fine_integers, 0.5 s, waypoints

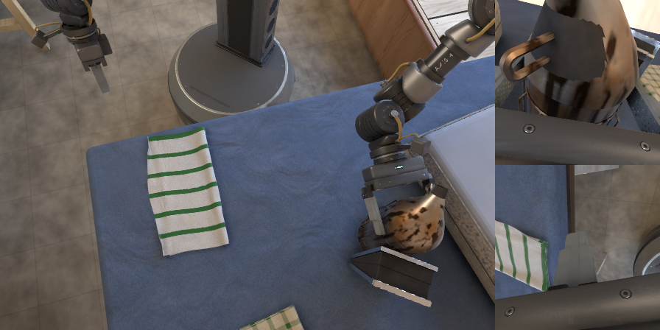R 531 -36 93, 31 28 -91, -46 -79 -41, 0. L 496 695 148, 73 66 -16, 67 -74 0, 110. Camera 772 462 803, -32 -14 -94, -49 87 4
53112,-3570,9279,-26466,7610,-3184,0,49607,69494,14833,-19572,-7515,-16588,11000

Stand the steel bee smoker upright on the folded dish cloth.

53041,-3589,9217,-26467,7608,-3183,20,50127,69791,14833,-19560,-7513,-16598,11000
